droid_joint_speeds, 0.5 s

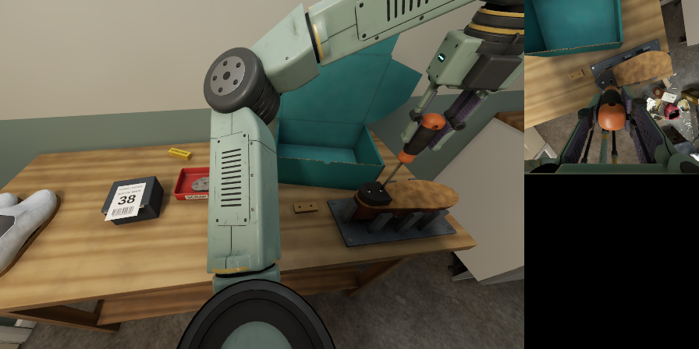R joints -6 118 59 92 59 115 -83, 508 -316 303, 3 -2 -100, -31 -95 1, 31. Torso joints 619. Base. Head -4 46. Camera 236 -5 499, 69 -5 -72, -7 -100 0

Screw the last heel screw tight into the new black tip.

[0.01, 0.00, 0.00, 0.01, -0.02, 0.01, 2.17, 0.82, -0.002, 0.000, 0.000, 0.000, 0.00, 0.00]
